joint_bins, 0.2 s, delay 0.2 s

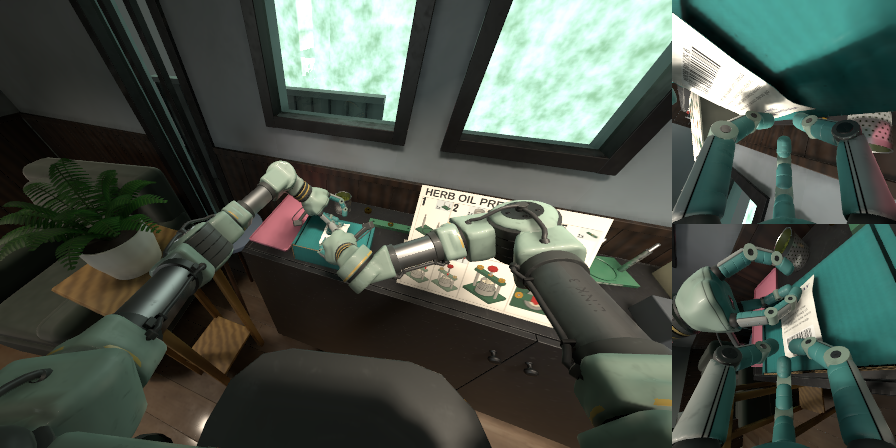R joints 84 13 -112 112 35 -84 -54, 560 73 122, 79 36 -50, -46 -20 -86, 14, tips 0 -16 146, 13 8 146, -13 8 146. L joints 65 18 -53 54 113 -84 -69, 672 56 100, 15 -67 -73, 45 70 -56, 26, tips 0 20 146, 18 -11 147, -18 -10 146. Torso joints 388. Base. Head 6 43. Camera 110 9 607, 72 8 -69, 10 -99 0

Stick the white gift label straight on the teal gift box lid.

124 127 126 122 122 132 127 27 128 128 128 128 128 128 128 128 128 128 128 127 129 128 127 129 50 128 128 128 128 128 128 128 128 128 128 128 128 128 128 128
